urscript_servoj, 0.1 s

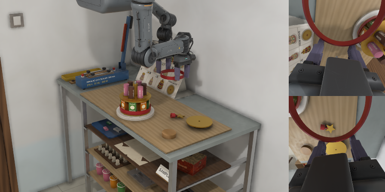R joints -1 -3 -14 95 -29 -96 -53, 399 -99 226, 0 0 -100, 100 10 0, 60. L joints 70 14 -112 88 -63 -19 80, 385 48 226, 0 1 -100, -100 -10 0, 60. Torso joints 786. Base. Camera -911 -1627 935, 53 76 -38, 82 -57 1
servoj([-0.0116, -0.0539, -0.2425, 1.6628, -0.5091, -1.6817, -0.9190]) # right
rq_move(92) # right
servoj([1.2176, 0.2364, -1.9512, 1.5397, -1.1032, -0.3326, 1.3912]) # left
rq_move(91) # left
set_torso([0.786])
set_base([0.000, 0.000, 0.0000])

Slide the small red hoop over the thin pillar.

servoj([-0.0127, -0.0580, -0.2407, 1.6639, -0.5098, -1.6788, -0.9207]) # right
rq_move(93) # right
servoj([1.2178, 0.2364, -1.9486, 1.5409, -1.0970, -0.3311, 1.3882]) # left
rq_move(92) # left
set_base([0.000, 0.000, 0.0001])
